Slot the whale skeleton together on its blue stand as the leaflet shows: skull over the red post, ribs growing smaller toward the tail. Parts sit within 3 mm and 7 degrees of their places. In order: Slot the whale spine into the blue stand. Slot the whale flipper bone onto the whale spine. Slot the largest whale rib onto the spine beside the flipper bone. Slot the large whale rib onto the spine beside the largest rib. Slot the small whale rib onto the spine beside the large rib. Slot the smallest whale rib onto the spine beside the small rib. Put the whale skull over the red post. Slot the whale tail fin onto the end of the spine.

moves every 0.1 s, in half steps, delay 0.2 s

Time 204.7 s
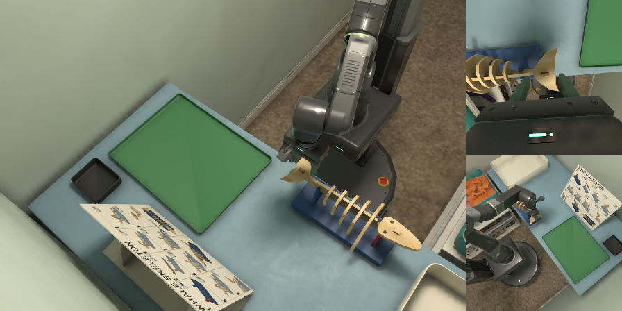C558 R533755396500600499424501566060e575649464

R500422500
R500438500
R500460500
R500480500
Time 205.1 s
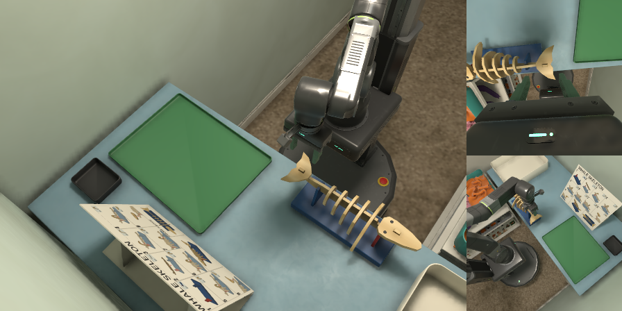C558 R532738396500600499424501566060e578649471

hold
hold
hold
hold
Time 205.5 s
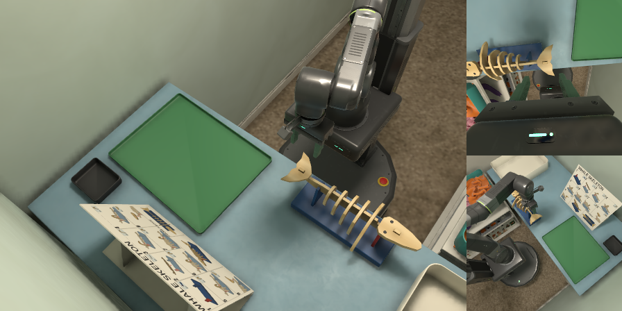C558 R532733396500600499424501566060e578649473

hold
hold
hold
hold
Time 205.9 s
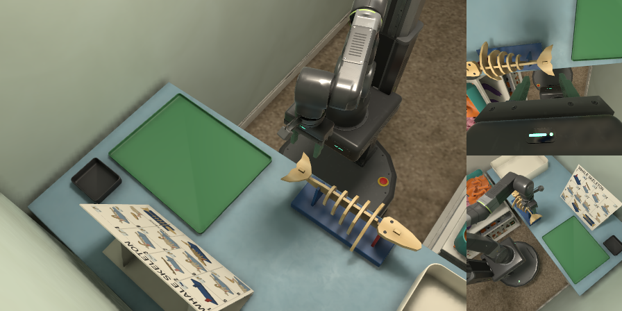C558 R532733396500600499424501566060e578649473

hold
hold
hold
hold
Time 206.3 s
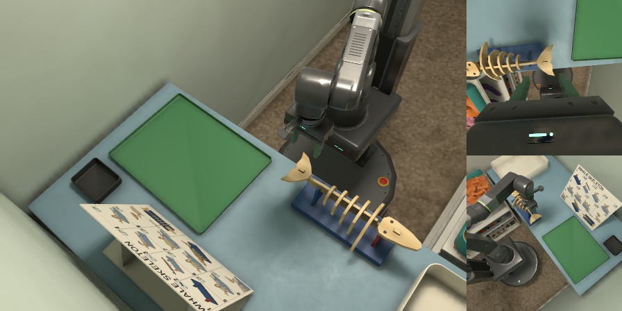C558 R532733396500600499424501566060e578649473

done
